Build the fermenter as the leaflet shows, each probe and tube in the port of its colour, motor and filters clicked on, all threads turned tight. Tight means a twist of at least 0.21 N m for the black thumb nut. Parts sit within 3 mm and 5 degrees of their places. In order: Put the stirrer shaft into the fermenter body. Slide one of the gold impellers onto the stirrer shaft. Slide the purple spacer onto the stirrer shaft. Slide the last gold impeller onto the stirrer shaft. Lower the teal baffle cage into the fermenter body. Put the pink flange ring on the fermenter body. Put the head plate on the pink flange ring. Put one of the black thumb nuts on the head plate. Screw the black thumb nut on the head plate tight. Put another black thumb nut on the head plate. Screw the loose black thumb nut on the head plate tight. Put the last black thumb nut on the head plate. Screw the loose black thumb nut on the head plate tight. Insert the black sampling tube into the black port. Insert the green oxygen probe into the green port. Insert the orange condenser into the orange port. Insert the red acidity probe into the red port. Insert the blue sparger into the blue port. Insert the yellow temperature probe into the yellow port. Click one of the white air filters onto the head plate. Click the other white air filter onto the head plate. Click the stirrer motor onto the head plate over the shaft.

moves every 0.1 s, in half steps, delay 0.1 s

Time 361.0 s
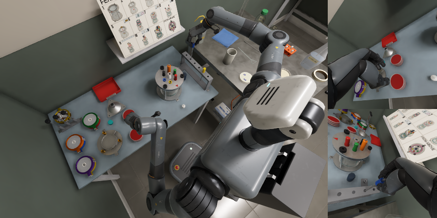C567 R550689455500600500400500499011t517531623i525560624m506556625r487542557e626628388 L462697318498600500579502439037t517480624i526427625m506427625r487460566e493694225

R463438431500504500500
R457446421500506500500t501512497m500494497r500501500
R453452414498506501500t501514496i500494498m500493496
R452462415498506501500t502515495i499493497m500492496
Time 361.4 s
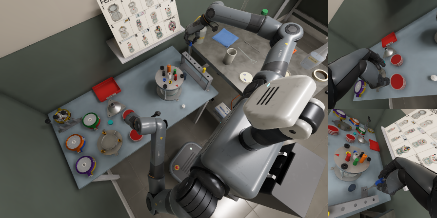C567 R541675442500600501400500503011t517531623i525560624m506556625r487542557e631616384 L462697318498600500579502439037t517480624i526427625m506427625r487460566e493694225

R448466417498506501500
R442470418498504501500
R437474419500504500500
R431480423500506500500
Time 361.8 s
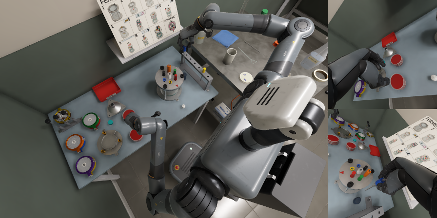C567 R532668425500600500400500507010t517531623i525560624m506556624r486543557e632609382 L462697318498600500579502439037t517480624i526427625m506427625r487460566e493694225

R426486430498508501500
R418496437498508501500e454560537
R415510448500506500500
R420536459501506502500t501512497i500494498m500494497
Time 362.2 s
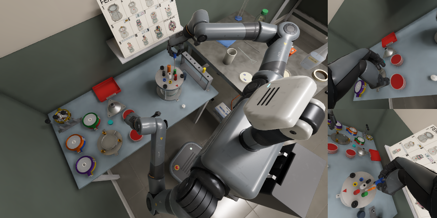C567 R514664407501600500401501512010t517531623i525560624m506556624r486543557e625619388 L462697318498600500579502439037t517480624i526427625m506427625r487460566e493694225

R438558474499506503500t500510498i500495499m500495498
R467562484498504501500t500512497m500494497
R493554492500504500500t501514496i500494498m500493497
R502532496t501512496m500494497
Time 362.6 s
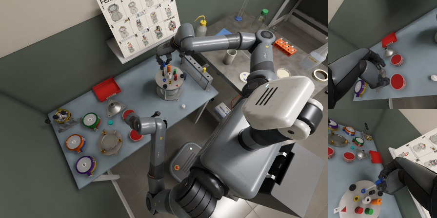C567 R500673401500600500401501516011t517531623i525560624m506556624r486543557e614632393 L461697318498600500579502439037t517480624i526427625m506427625r487460566e493694225

Rt501510497i500495498
hold
hold
Rm500495498
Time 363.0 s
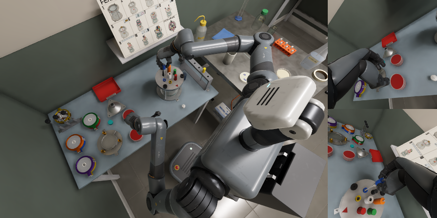C567 R500679400500600500402500517010t517531623i525560624m506556624r486543557e614634393 L462697318498600500579502439037t517480624i526427625m506427625r487460566e493694225

hold
hold
R502508503499500503500
R501516506
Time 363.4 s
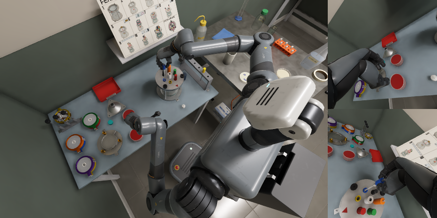C567 R500679400500600500402500517011t517531623i525560624m506556625r486543557e614634393 L462697318498600500579502439037t517480624i526427625m506427625r487460566e493694225

R502520503498500501500
R500518500
R500512500
hold
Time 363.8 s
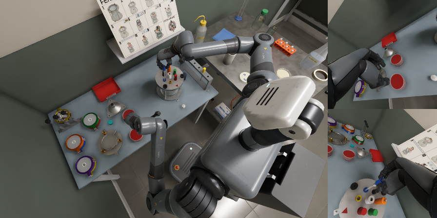C567 R501682401499600499401499517011t517531623i525560624m506556625r486543557e615635392 L462697318498600500579502439037t517480624i526427625m506427625r487460566e493694225

hold
hold
R500526500
R500556500
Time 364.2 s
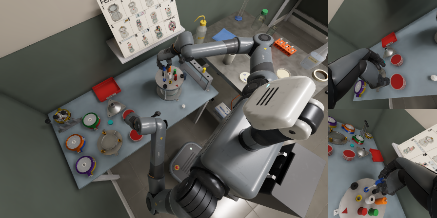C567 R500684401499600499401499517011t517531623i525560624m506556625r486543557e615636392 L462697318498600500579502439037t517480624i526427625m506427625r487460566e493694225

R500576500
R500582500
R500570500
R499556498
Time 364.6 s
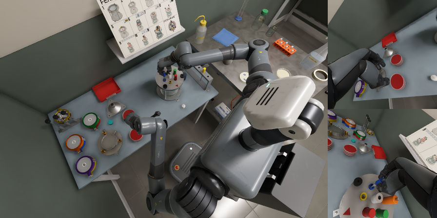C567 R501700401499600499401500517011t517531623i525560624m506556625r486543557e614643391 L462697318498600500579502439037t517480624i526427625m506427625r487460566e493694225

R500544500m500494497
R499536498
R500520500
R500506500
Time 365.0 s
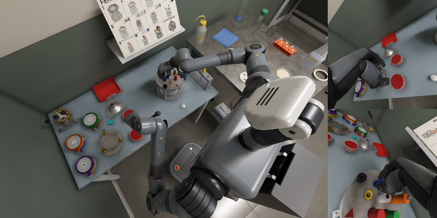C567 R500709401499600499401499517010t517531623i525560624m506556624r486543557e613648390 L462697318498600500579502439037t517480624i526427625m506427625r487460566e493694225

Rt501512497
Rt501511497
Rt500508498i500497499m500496498
Rt500503500i500499500m500499500
Rt500499500i500501500m500501500
Rt500499500i500501500m500501500
Rt500498500i500502500m500502500
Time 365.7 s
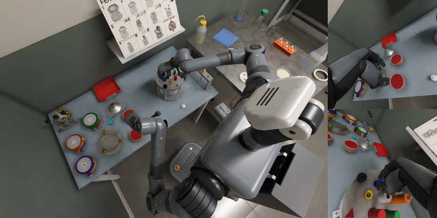C567 R500709401499600499401499517012t517530624i525561624m506557625r486543557e613649390 L462697318498600500579502439037t517480624i526427625m506427625r487460566e493694225

Rt500498500i500503500m500503500
Rt500497500m500503500
Rt500498500m500504500r500499501
Rt500500499i500501500m500506500r500499505
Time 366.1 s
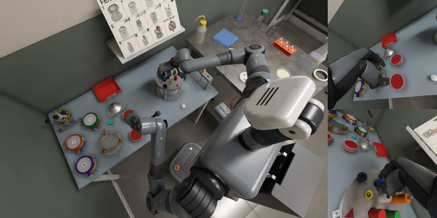C567 R500710401499600499401499517018t517527624i525564624m506560624r486543557e613649390 L462697318498600500579502439037t517480624i526427625m506427625r487460566e493694225

Rt500501500i500501500r500497507
Rr500498507
Rr500499505
Ri500501500r500500503
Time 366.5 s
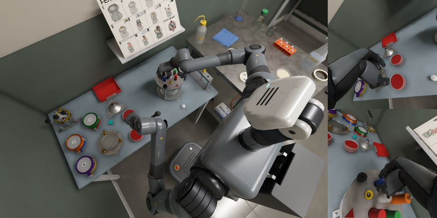C567 R500710401499600499401499517021t517527624i525565624m506565625r487540564e613649390 L462697318498600500579502439037t517480624i526427625m506427625r487460566e493694225

hold
Rr500500501
R500496500t500498500i500503500m500503500
R502474499t500495500i501506500m500506500
R503448501500498500500m500505500e507464508
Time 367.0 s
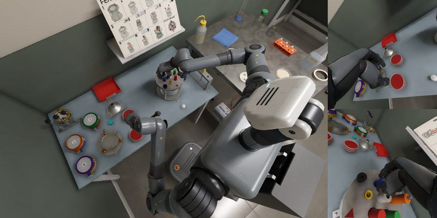C567 R500709401499600499401499517023t517527624i525567624m506567625r487540566e613649390 L462697318498600500579502439037t517480624i526427625m506427625r487460566e493694225

R511436503500492500500
R526438505500482500500
R558454515500472500500
R587472525502464499500
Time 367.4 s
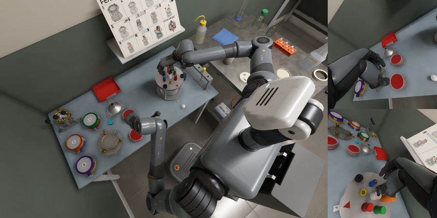C567 R505696402499600499400499507032t517523624i526571624m506571625r487540566e617639391 L461697318498600500579502439037t517480624i526427625m506427625r487460566e493694225

R604488529501464497500
R606498530499464498500
R606506530499464498500
R605514531499464498500
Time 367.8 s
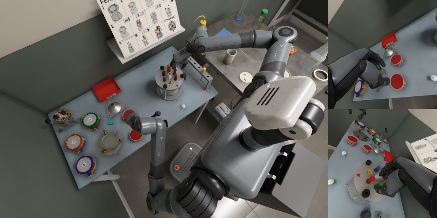C567 R524693407500600500401499484032t517523624i526572624m506571625r487540566e629623386 L462697318498600500579502439037t517480624i526427625m506427625r487460566e493694225

R606520532499464498500
R604524534500464500500
R602532535500464500500
R599540537499466498500
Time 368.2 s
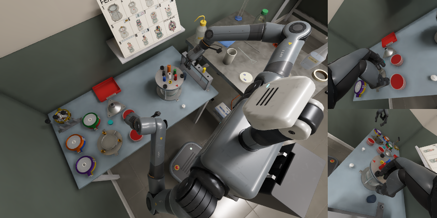C567 R549698415499600500411499455032t517523624i526572624m506571625r487540566e634613382 L462697318498600500579502439037t517480624i526427625m506427625r487460566e493694225

R593550538501466497500
R585556538501466497500
R565554531501472497500
R541544522499480498500
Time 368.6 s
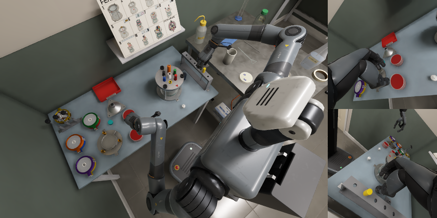C567 R568708423499600500425499434032t517523624i526571624m506571625r487540566e635618382 L462697318498600500579502439037t517480624i526427625m506427625r487460566e493694225

R521526511499488498500
R507508503
hold
hold
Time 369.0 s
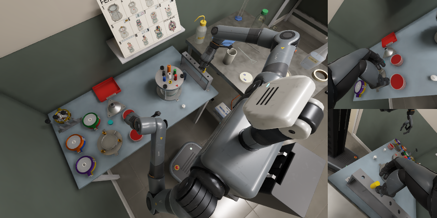C567 R572713425500600499430499429032t517523624i526572624m506571625r487540566e634625384 L462697318498600500579502439037t517480624i526427625m506427625r487460566e493694225

hold
hold
R501516502
R501530502
R500534500
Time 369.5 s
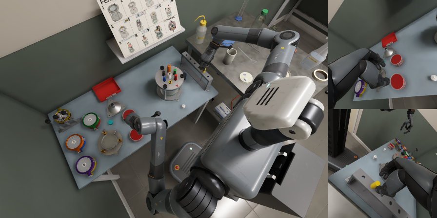C567 R572714425500600500430500429032t517523624i526572624m506571625r487540566e634626384 L462697318498600500579502439037t517480624i526427625m506427625r487460566e493694225

R500530500e494514506
R500518500
R500506500
hold
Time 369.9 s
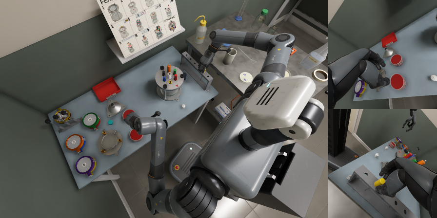C567 R572720425500600499430500429032t517523624i526572624m506571625r487540566e633630385 L462697318498600500579502439037t517480624i526427625m506427625r487460566e493694225

Rt500504500i500499500m500497500
Rt500506500i500496500m500495500
Rt500506500m500495500
Rt500505500i500496500m500495500
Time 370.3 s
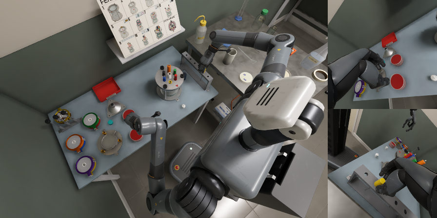C567 R572720425500600500430500429028t517525624i526570624m506569625r487540566e633630385 L462697318498600500579502439037t517480624i526427625m506427625r487460566e493694225

Rt500505500i500496500m500495500
Rm500495500
Rt500505500i500496500m500495500
Rt500505500i500496500m500495500
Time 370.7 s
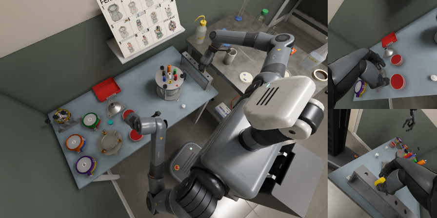C567 R572720425500600500430500429016t517531624i525565624m506563625r487540566e633630385 L462697318498600500579502439037t517480624i526427625m506427625r487460566e493694225

Rt500500499m500495500
Rt500502499i500501500m500499499
Rt501508497i500499499m500498498r500500499
Rt502515496i500496499m500496498r500500497
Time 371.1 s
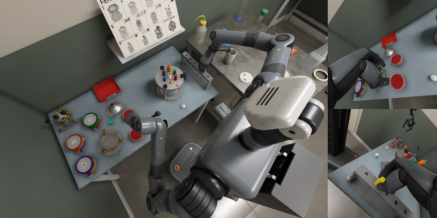C567 R572720425500600500430500429013t516532624i525563624m506559625r487540566e633630385 L462697318498600500579502439037t517480624i526427625m506427625r487460566e493694225

Rt501512497
Rm500495498r500500497
Ri499494498r500500497
hold
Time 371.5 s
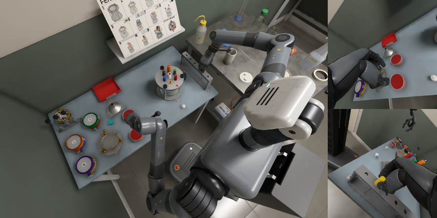C567 R572720425500600500430500429010t517535623i525564625m506559625r487540563e633630385 L462697318498600500579502439037t517480624i526427625m506427625r487460566e493694225

Rt501510497r500500497
R499494498t501511497r500500497
R499472498
R500448500r500501498
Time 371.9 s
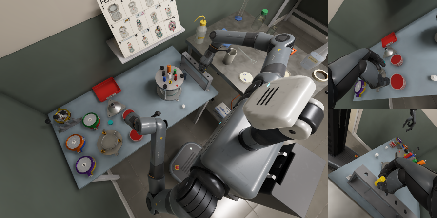C567 R572720425500600500430500429010t517535623i525564624m506559624r487540560e633629384 L462697318498600500579502439037t517480624i526427625m506427625r487460566e493694225

R500430500
R501426497
R501424497t501511496i499493498m500495498r500501499
R500426500
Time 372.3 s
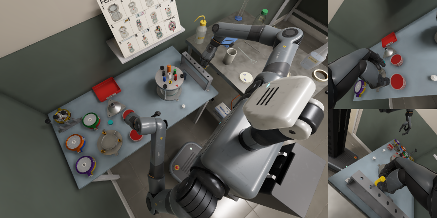C567 R572706425500600500430500429010t517535623i525564624m506559624r487541558e634620383 L462697318498600500579502439037t517480624i526427625m506427625r487460566e493694225

R500426500t501513496i499492498m500494498r500501499
R496428498500498500500t501514495m500494497r500501499
R482428485500494500500
R465426472500490500500
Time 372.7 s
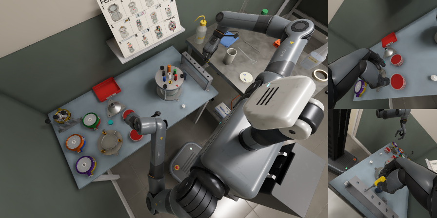C567 R572692425500600500430500429009t517535623i525563624m506558624r487542557e634609380 L462697318498600500579502439037t517480624i526427625m506427625r487460566e493694225

R449430458500488500500
R435436446500488500500
R429446440499488498500
R424456438500488500500
